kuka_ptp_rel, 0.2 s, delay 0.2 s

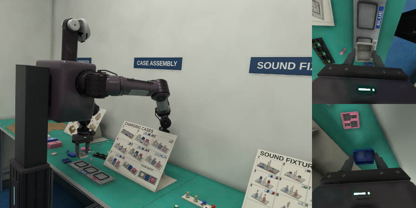R joints 91 22 -124 63 -59 15 -105, 587 -205 81, 0 0 -100, 87 -50 0, 62. L joints 79 25 -120 134 -71 -31 107, 203 96 78, -1 0 -100, -100 -1 1, 50. Torso joints 787. Base. Camera -449 -1000 550, 76 64 -12, 65 -75 8

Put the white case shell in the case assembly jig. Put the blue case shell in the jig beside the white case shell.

R: PTP_REL {A1 0.01, A2 -0.05, A3 0.00, A4 -0.02, A5 -0.03, A6 0.00, A7 0.02}
R: GRIP(59.0)
L: PTP_REL {A1 -0.87, A2 0.19, A3 -0.67, A4 -0.99, A5 0.95, A6 -0.94, A7 -1.36}
L: GRIP(46.6)
